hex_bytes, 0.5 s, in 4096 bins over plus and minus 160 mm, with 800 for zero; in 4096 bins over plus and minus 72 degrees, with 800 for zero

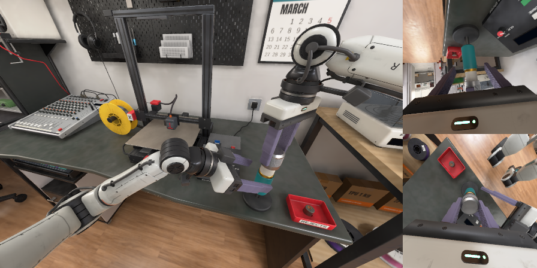R 199 263 283, 0 100 0, -88 0 -48, 50. L 163 326 273, 85 48 21, -24 0 97, 88. Base. Camera 1201, 0 55 83, 100 0 0

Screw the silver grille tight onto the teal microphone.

7FC7F89A8800800800B568C07EFADF8008047FA7F5800800800
